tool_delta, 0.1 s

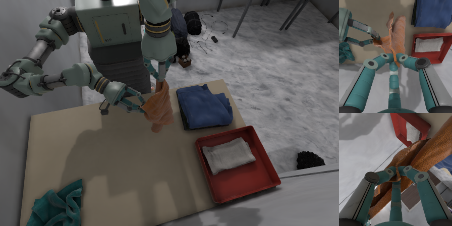R -78 574 298, 86 36 -37, 25 33 91, 1, tips 0 -5 148, 7 8 148, -8 7 148. L -8 415 336, 4 100 -8, 73 2 68, 1, tips 0 8 147, 6 -6 148, -5 -7 147. Base. Camera 897, 4 90 44, 100 -5 0

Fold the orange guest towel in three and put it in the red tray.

R501487494503504495538t500530479i467478469m533478470 L494495501502497518537t500473482i466522468m530522470 B500500500
